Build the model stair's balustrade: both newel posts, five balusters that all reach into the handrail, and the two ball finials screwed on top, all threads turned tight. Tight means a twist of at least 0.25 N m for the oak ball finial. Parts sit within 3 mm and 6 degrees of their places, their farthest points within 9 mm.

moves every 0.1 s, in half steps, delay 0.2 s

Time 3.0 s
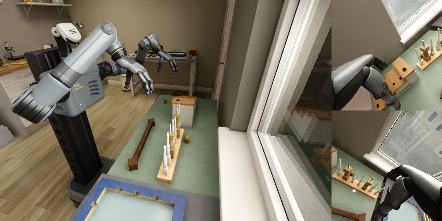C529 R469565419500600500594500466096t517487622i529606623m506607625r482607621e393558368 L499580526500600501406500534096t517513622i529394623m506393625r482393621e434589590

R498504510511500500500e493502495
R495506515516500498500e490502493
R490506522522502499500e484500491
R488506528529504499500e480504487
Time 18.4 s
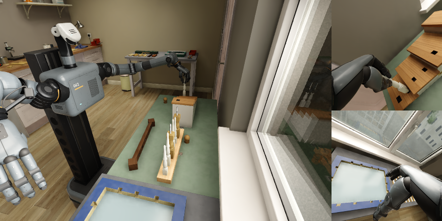C529 R417576318500600500571500429096t517487622i529606623m506607625r482607621e320533380 L536618578505600502407504537005t517463624i524443624m506441625r486457557e426594594

hold
hold
Lt500490497i500503499m500508496
hold
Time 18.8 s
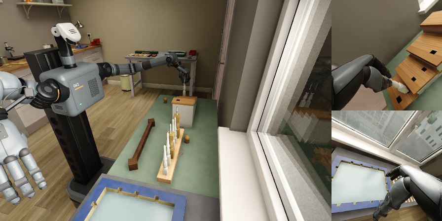C529 R417576318500600500571500429096t517487622i529606623m506607625r482607621e320533380 L536618578505600502408504538005t517463624i524443624m506441625r486457557e426594594

hold
L498502499
L498504499
L498506499
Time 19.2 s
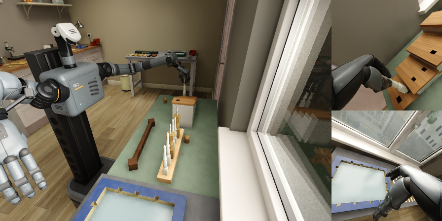C529 R417576318500600500571500429096t517487622i529606623m506607625r482607621e320533380 L535618578505600502408504538005t517463624i524443624m506441625r486457557e426594594

L498510499
L500512500
L500510500
hold
